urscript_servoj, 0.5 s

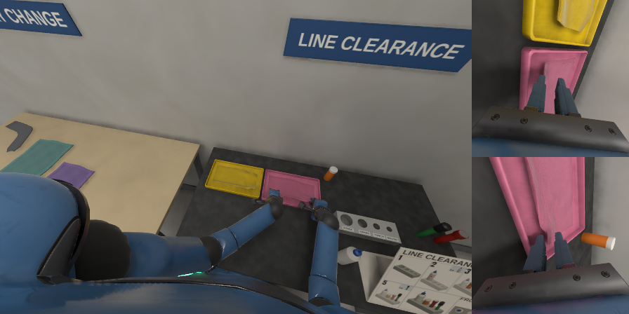R joints 12 -2 85 14 -39 70, 565 -282 893, 71 1 -71, 71 1 71, 19. L joints -41 15 64 -38 -49 -31, 562 -69 896, 70 0 -71, 71 1 70, 20. Torso joints 830. Base. Camera 105 18 1749, 60 15 -78, 24 -97 0
servoj([0.2044, -0.0369, 1.4750, 0.2393, -0.6794, 1.2290]) # right
rq_move(203) # right
servoj([-0.7210, 0.2559, 1.1239, -0.6615, -0.8628, -0.5344]) # left
rq_move(200) # left
set_torso([0.830])
set_base([0.000, 0.000, 0.0000])

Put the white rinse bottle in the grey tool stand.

servoj([0.3132, -0.1833, 1.8874, 0.1619, -1.1305, 1.2239]) # right
rq_move(152) # right
servoj([-0.6249, 0.3659, 1.3367, -0.3221, -1.2774, -0.9054]) # left
rq_move(151) # left
set_base([0.000, 0.000, 0.0001])
